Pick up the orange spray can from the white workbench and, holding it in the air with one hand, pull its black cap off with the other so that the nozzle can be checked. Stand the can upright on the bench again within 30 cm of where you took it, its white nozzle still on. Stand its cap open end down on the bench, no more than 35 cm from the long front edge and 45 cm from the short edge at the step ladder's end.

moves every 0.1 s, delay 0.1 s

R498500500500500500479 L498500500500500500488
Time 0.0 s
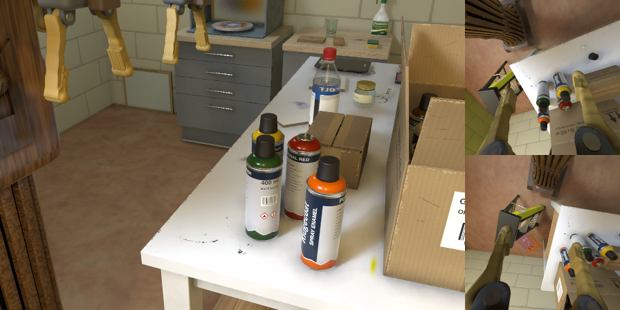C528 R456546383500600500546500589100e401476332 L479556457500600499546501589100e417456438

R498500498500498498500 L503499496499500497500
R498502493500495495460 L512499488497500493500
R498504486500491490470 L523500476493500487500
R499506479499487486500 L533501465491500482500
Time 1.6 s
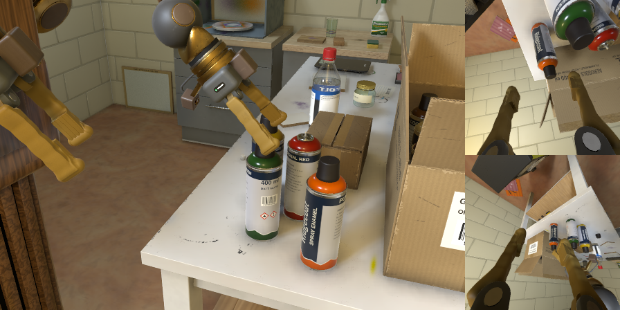C528 R458557355557580516480495598058e373490296 L519575402570570490515499599088e456472446

R506514487499485485500 L510550475498477486500
R506512494499488488500 L506552486499476487500
R503508499 L503551498500477488500
R501505502500496496500 L500548509501478488500
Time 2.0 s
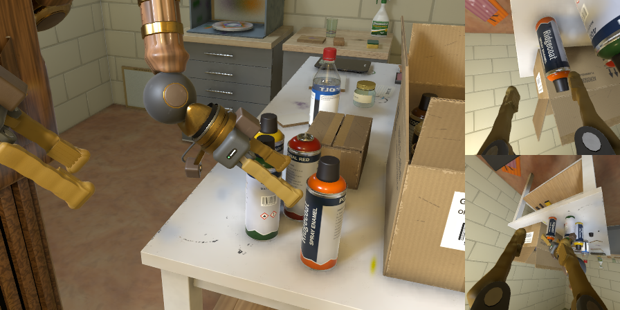C528 R460561352565572524466500594058e368498291 L522591395580559509489500599088e460491426

R499502502 L498541515502481490500e512563473
L497532518502485492500e516555488
L497521515501490494500e517543499
hold
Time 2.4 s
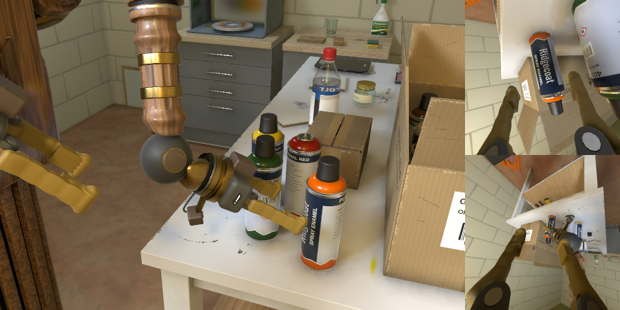C528 R461562352566571525465500593058e368499290 L522602399582552523473500596088e462503419

L498504505
hold
hold
hold
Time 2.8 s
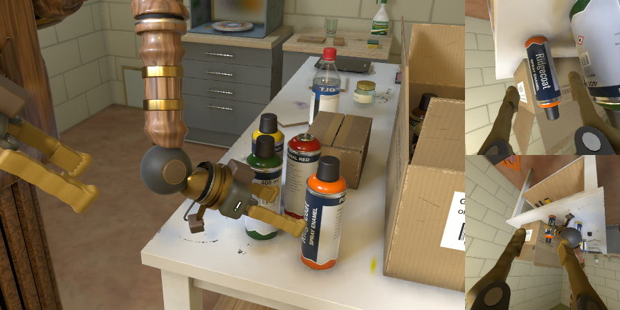C528 R461561352566571525465500594058e368499290 L522604401583550526470500595088e464507420

hold
hold
R497500503 L497498502
R497500504
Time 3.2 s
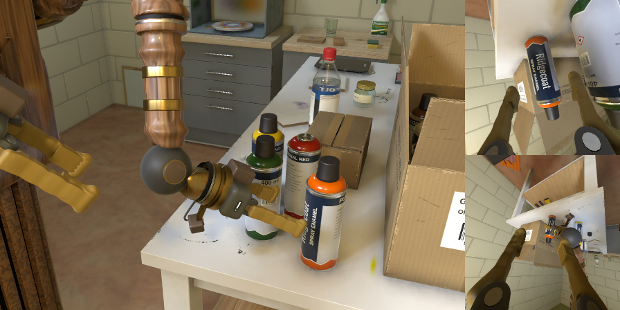C528 R461561352566571525465500594058e368499290 L522604401583550526470500595088e464507420

hold
hold
hold
L499500501
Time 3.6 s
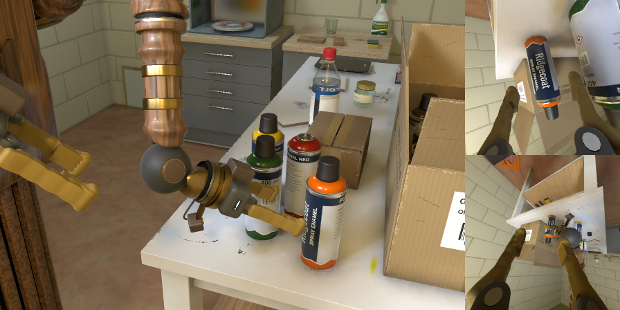C528 R461561352566571525465500594058e368499290 L522604401583550526470500595088e464507420

L506505504
L516511507
L528518511501499501500
L535522514
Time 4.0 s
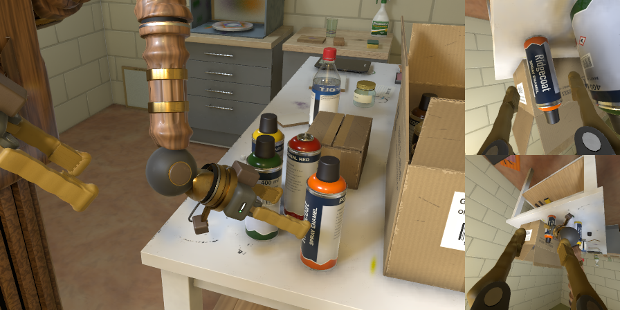C528 R461561352566571525465500594058e368499290 L527606402583550526470500595088e466510421

L536523515
L533521514
L525516511
L518511508
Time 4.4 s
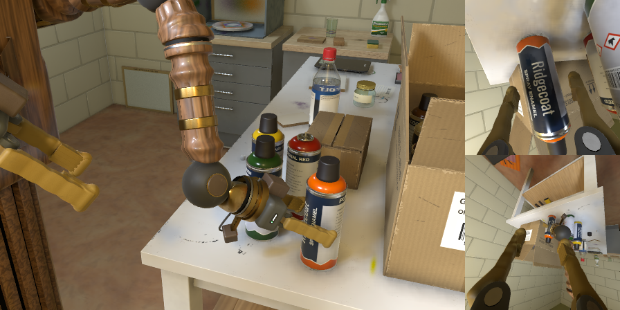C528 R461561352566571525465500594058e368499290 L538614406582550527469499595088e470518424

L510506505
hold
hold
L498499502500500499460
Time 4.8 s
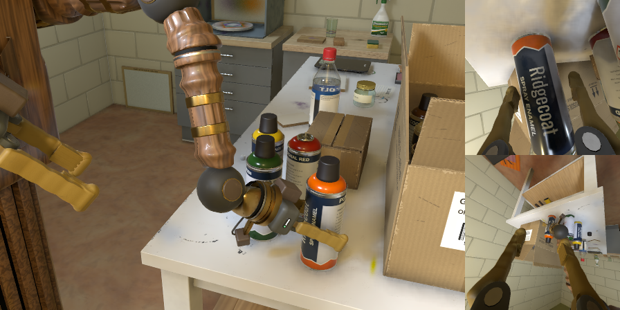C528 R461561352566571525465500594058e368499290 L541616407582550527469499595088e471521425

L498499502500500500460
L497499502500500500460
L497499501500500500460
L497498501500500500490
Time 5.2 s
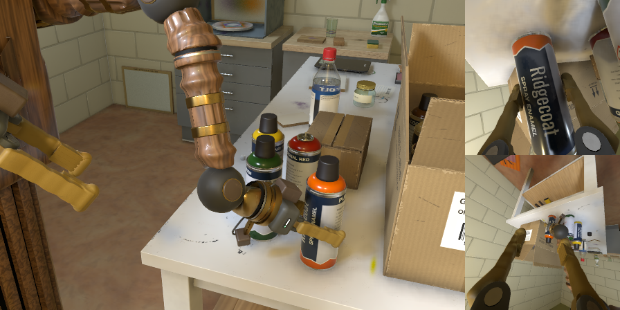C528 R461561352566571525465500594058e368499290 L541616407582550527469499595065e471521425

L498498501500500500490
L498498501500500500490
hold
hold
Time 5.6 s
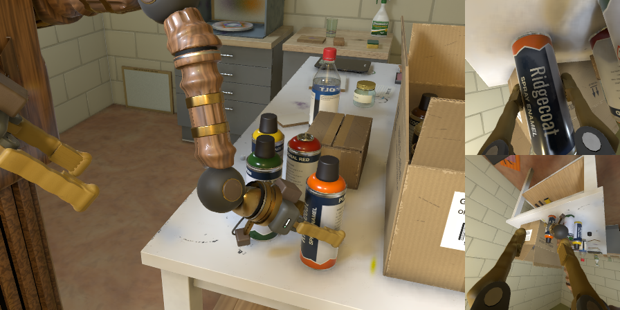C528 R461561352566571525465500594058e368499290 L541616407582550527469499595064e471521425

hold
hold
hold
hold
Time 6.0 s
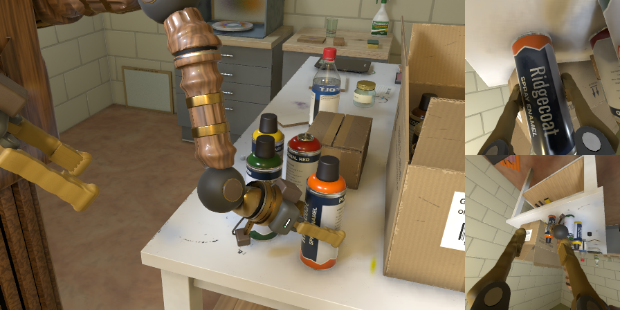C528 R461561352566571525465500594058e368499290 L541616407582550527469499595064e471521425

L497498501
hold
hold
L492486497
